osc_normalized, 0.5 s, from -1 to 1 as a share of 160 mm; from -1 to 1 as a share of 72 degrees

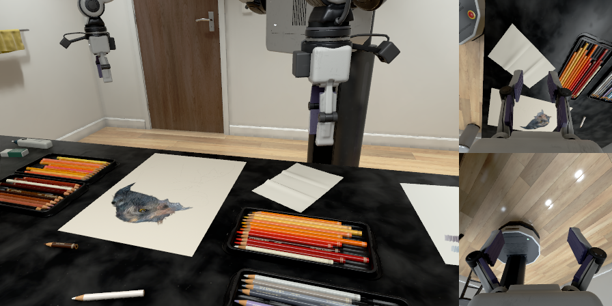R 680 -248 864, 0 0 -100, 0 -100 0, 96. L 450 482 860, -1 1 -100, 48 88 0, 40. Camera 805 833 1036, -42 -81 -40, -88 48 -4

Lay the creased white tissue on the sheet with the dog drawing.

[0.000, -0.001, 0.000, 0.000, 0.000, 0.000, -1.00, 0.257, -0.117, -0.298, -0.001, 0.003, -0.461, 0.56]
